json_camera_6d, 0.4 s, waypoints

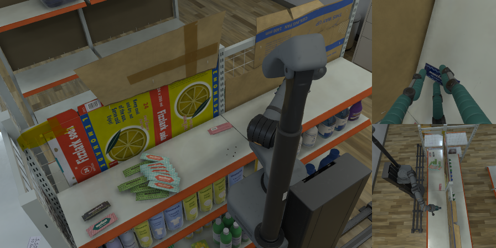R 499 -160 1761, -23 27 94, 97 9 22, 36. Base. Camera 1227, -7 -72 -69
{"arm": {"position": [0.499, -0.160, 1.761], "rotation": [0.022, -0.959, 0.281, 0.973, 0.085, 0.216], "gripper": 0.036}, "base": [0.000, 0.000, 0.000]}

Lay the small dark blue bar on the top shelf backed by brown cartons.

{"arm": {"position": [0.495, -0.141, 1.801], "rotation": [0.014, -0.958, 0.285, 0.972, 0.080, 0.220], "gripper": 0.035}, "base": [0.000, -0.001, 0.000]}
